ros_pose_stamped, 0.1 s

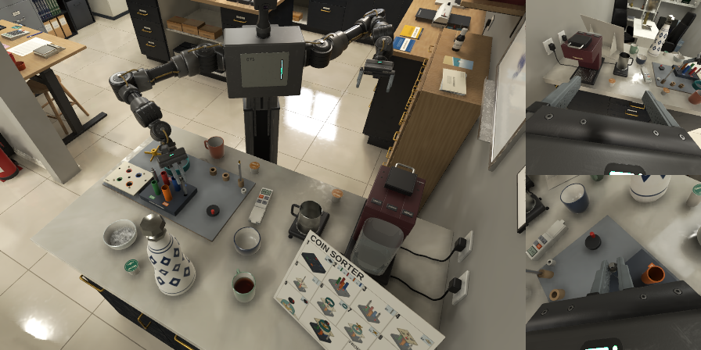R 596 -368 135, 63 32 -70, 45 -89 0, 15. L 339 432 361, 84 -41 -36, -46 -88 -8, 110. Base. Camera 1453 -108 1090, -67 5 -74, 8 100 0
right_pose: {position: {x: 0.5964, y: -0.3685, z: 0.1348}, orientation: {x: -0.898, y: -0.212, z: -0.374, w: 0.090}}
right_gripper: {position: 0.0146}
left_pose: {position: {x: 0.3386, y: 0.4319, z: 0.3614}, orientation: {x: 0.796, y: -0.219, z: 0.554, w: 0.103}}
left_gripper: {position: 0.1100}
base: {forward: 0.0000, left: 0.0000, turn_left: 0.000}

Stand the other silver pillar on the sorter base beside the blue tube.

right_pose: {position: {x: 0.5965, y: -0.3685, z: 0.1317}, orientation: {x: -0.898, y: -0.212, z: -0.374, w: 0.091}}
right_gripper: {position: 0.0000}
left_pose: {position: {x: 0.3384, y: 0.4320, z: 0.3614}, orientation: {x: 0.796, y: -0.219, z: 0.554, w: 0.103}}
